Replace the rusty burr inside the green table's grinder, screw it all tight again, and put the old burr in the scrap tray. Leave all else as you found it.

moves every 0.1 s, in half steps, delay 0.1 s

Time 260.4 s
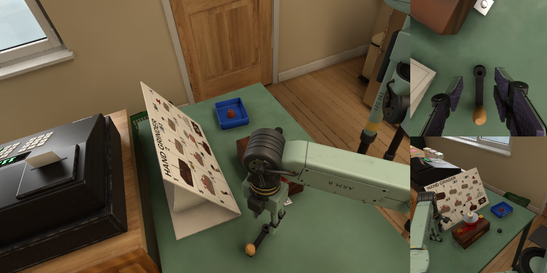C544 R513654329500600500578500437042e599609308

R501550502
R501542502
R500530500
R500514500
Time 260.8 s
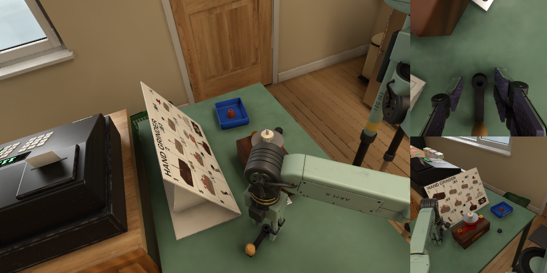C544 R513663329500600500578500437042e600613307

R500504500
hold
hold
R500500500500500500460
R500500500500500500460
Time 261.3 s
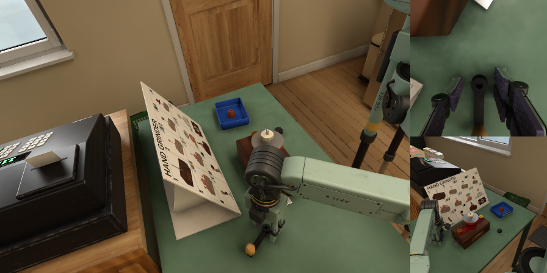C544 R513664329500600500578500437042e600614306

R500500500500500500460
hold
hold
hold
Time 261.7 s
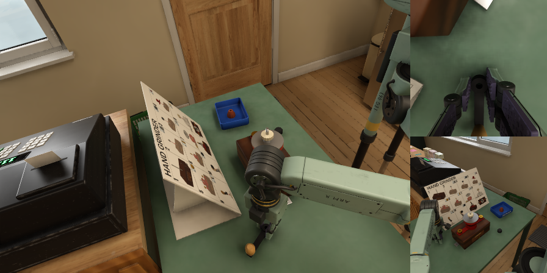C544 R513664329500600500578500437020e600614306

hold
hold
hold
hold
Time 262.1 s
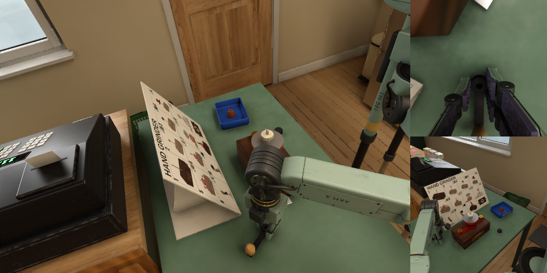C544 R513664329500600500578500437020e600614306

R500490500
R500474500
R501448506
R504424518
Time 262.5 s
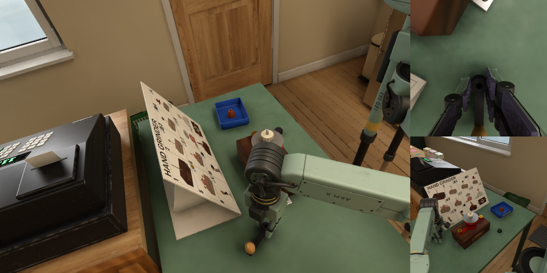C544 R513661329500600500578500437019e600613307

R505406533
R509404545499498498500
R509408556499496498500
R510410562
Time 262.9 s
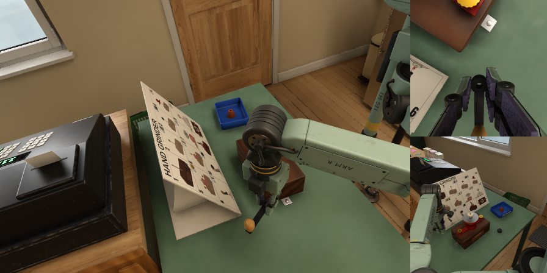C544 R514642337500600500579500438019e598604309

R512414570500498500500
R514422573500496500500
R513428581
R515432584502498499500
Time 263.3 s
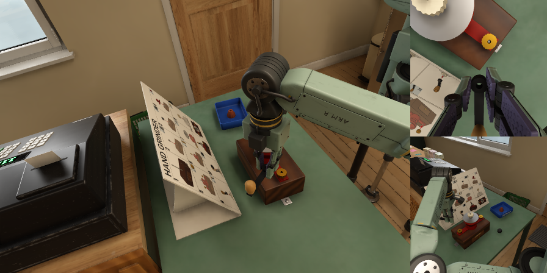C544 R517624352500600499580500440019e595593315

R515442589502498499500
R516456592
R514476582500498500500e483466528
R511494559
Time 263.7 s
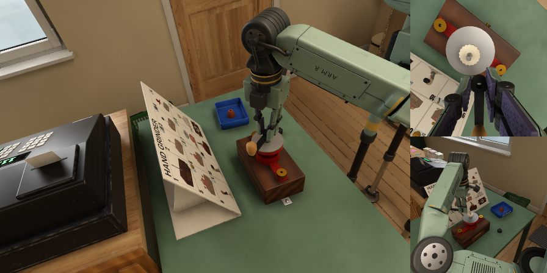C544 R520613370500600500581500441019e590584321

R505504533
R502506513
hold
R500500500
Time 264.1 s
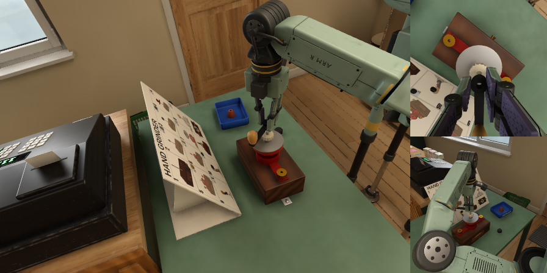C544 R521614377500600500581500442019e589582324

hold
R500504500
R500512500
R500518500
R500518500
